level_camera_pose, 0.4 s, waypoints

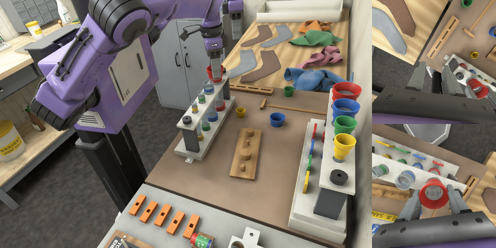R 36 401 766, 0 100 0, -6 0 100, 55. L 135 346 922, 0 100 1, -11 1 -99, 37. Base. Camera 583, -10 63 77, 99 16 0
R509600442500600500494500600055 L534587480500600501489501401037 B500500500

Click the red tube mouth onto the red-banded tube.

R509604442500600501494499600042
